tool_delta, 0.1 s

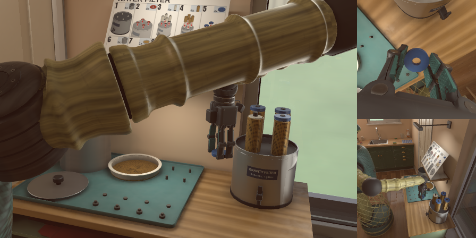R 143 425 1065, 0 100 0, 36 0 -93, 47. Base. Camera 631, 1 30 96, 100 -3 0

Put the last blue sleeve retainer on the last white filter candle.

R525502452499500500491
